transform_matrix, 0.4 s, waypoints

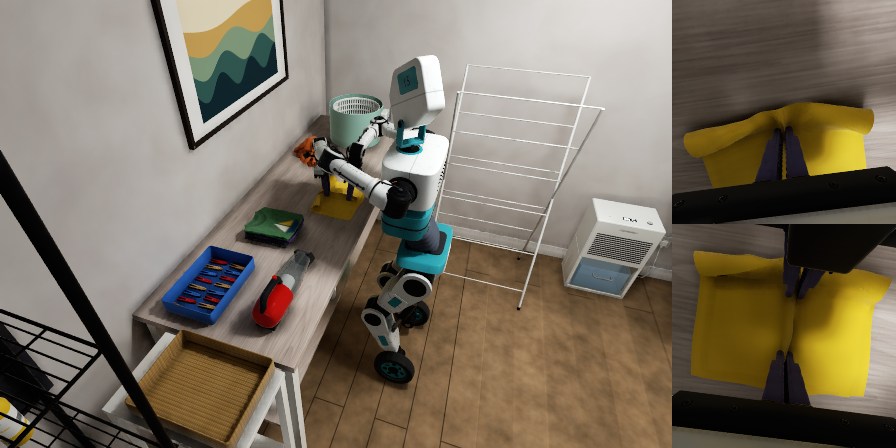R 347 -114 16, 12 0 -99, 3 -100 0, 2. L 460 -113 16, -12 -1 -99, 4 -100 0, 6. Base. Camera -175 1373 1111, 29 -73 -62, -93 -37 0
right matrix: 0.993 0.032 0.116 0.347 0.032 -0.999 0.001 -0.114 0.116 0.003 -0.993 0.016; gripper: 0.002
left matrix: 0.992 0.036 -0.118 0.460 0.036 -0.999 -0.006 -0.113 -0.118 0.002 -0.993 0.016; gripper: 0.006
base: 0.000 0.000 0.000

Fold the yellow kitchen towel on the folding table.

right matrix: 0.993 0.032 0.116 0.347 0.032 -0.999 0.002 -0.115 0.116 0.002 -0.993 0.015; gripper: 0.015
left matrix: 0.992 0.036 -0.118 0.460 0.035 -0.999 -0.007 -0.113 -0.118 0.002 -0.993 0.015; gripper: 0.010
